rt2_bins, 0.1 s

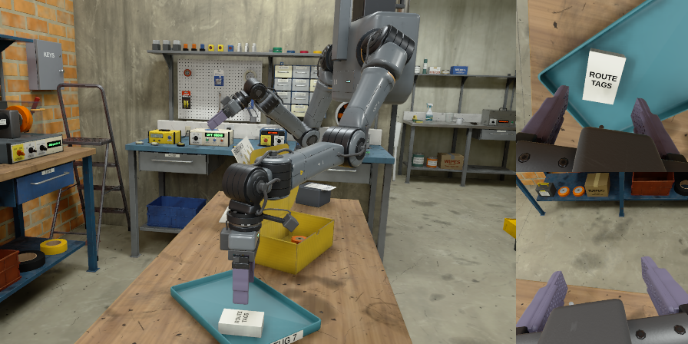R 525 -180 338, 77 0 -64, 0 -100 0, 94. L 473 641 97, -1 0 -100, -23 -97 0, 79. Base. Camera 551 1394 482, -13 -97 -20, -99 12 3

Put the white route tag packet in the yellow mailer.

0 128 128 128 128 128 128 1 128 128 121 128 128 128 48 128 128 128
